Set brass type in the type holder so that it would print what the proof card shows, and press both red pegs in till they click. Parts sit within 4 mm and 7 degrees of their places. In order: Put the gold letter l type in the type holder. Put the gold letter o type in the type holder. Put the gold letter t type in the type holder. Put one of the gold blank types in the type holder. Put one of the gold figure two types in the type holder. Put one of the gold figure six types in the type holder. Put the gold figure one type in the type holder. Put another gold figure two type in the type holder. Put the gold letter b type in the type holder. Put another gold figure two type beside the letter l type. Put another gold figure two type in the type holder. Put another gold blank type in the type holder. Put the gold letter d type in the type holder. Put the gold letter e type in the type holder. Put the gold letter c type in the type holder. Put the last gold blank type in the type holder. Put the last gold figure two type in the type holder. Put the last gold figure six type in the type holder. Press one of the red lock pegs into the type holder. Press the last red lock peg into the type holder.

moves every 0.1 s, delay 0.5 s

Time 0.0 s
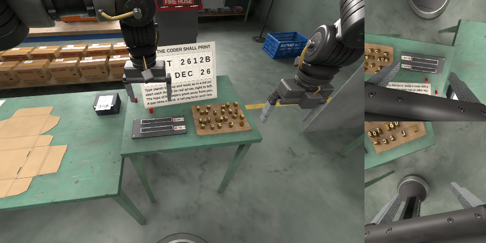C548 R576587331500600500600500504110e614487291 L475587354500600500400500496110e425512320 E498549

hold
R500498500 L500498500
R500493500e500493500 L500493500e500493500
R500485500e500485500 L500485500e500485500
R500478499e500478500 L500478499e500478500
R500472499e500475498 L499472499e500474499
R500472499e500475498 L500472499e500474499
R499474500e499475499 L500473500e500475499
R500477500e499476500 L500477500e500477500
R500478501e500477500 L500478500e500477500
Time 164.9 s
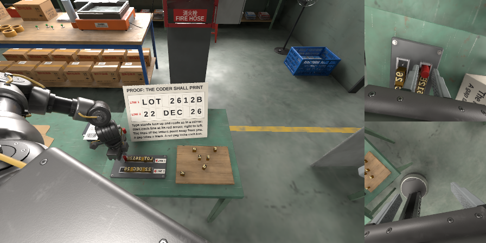C550 R617587280500600500588500453110e629486226 L430675343500600500503500600029e382567334 E528550

L515480484
L509488490
L504495496
hold
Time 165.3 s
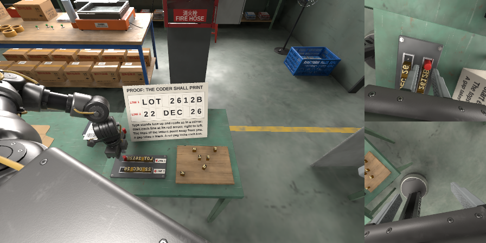C550 R617587280500600500588500453110e629486226 L432668341500600500503500600029e381565334 E528550

hold
hold
L496501503500500499500
L491502509500500498500
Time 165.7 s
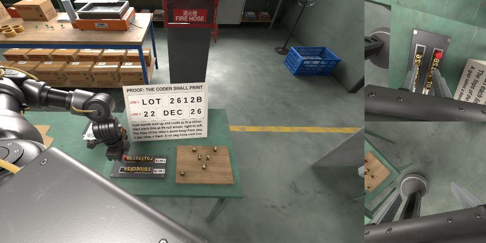C550 R616587280500600500588500453110e629486226 L437660335500600500503500600033e383564336 E528550

L482504521500500496500
L475506532499500494500
L470508542500500492500
L470510549500500491500
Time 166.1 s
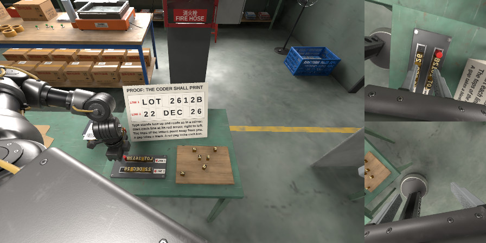C550 R617587280500600500588500453110e629486226 L438660334500600500503500600033e383564336 E528550

L473511553500500491500
L477512555500500491500
L481512556501500491500e511505512
L484513556501500491500
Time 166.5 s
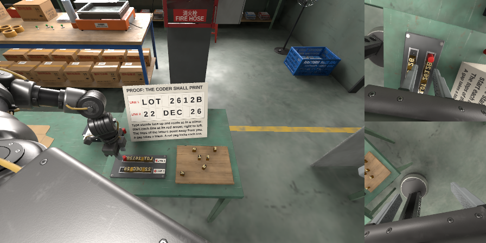C550 R616587280500600500588500453110e629486226 L431662342505600499503500600033e377561330 E528550

L489512554501500492500
L492512548500499493500
L495509536500499495500
L497506523500500497500
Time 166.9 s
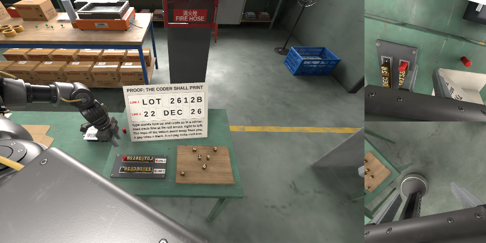C550 R617587280500600500588500453110e629486226 L421666362517599499503501600033e375560328 E528550

L499503510
hold
hold
hold
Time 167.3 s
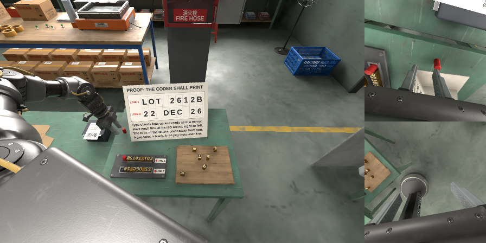C550 R617586280500600500588500453110e629486225 L416671382528596499503500600033e383565335 E528550

hold
L502505500
L504511499
L505516499
